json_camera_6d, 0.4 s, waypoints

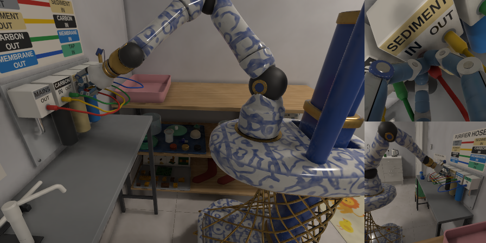R -364 -122 687, -83 32 45, 55 55 63, 0, tips 0 -2 141, 11 0 145, -11 0 145. Base. Camera 1226, 1 -89 -46
{"arm": {"position": [-0.364, -0.122, 0.687], "rotation": [0.050, -0.774, 0.632, 0.551, 0.549, 0.629], "gripper": 0.000, "thumb": [0.000, -0.002, 0.141], "index": [0.011, 0.000, 0.145], "middle": [-0.011, 0.000, 0.145]}, "base": [0.000, 0.000, 0.000]}

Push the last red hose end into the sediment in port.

{"arm": {"position": [-0.360, -0.120, 0.689], "rotation": [0.049, -0.772, 0.633, 0.554, 0.549, 0.627], "gripper": 0.009, "thumb": [0.000, 0.003, 0.138], "index": [-0.007, -0.007, 0.132], "middle": [0.008, -0.008, 0.132]}, "base": [0.000, 0.000, 0.000]}
